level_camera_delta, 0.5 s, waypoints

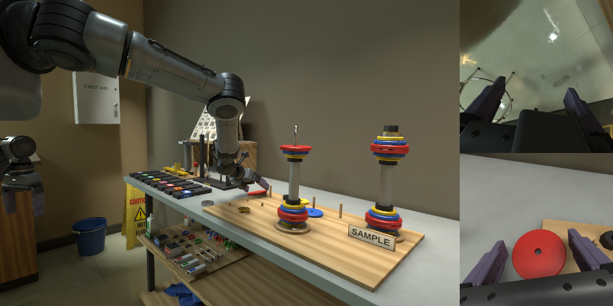R 115 270 1048, 63 57 53, 75 -25 -62, 94. L -657 286 781, 0 100 0, 99 0 -16, 94. Base. Camera 309, 0 12 99, 100 -1 0

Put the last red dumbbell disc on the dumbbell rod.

R502508498500500500460 L500500500 B500500500
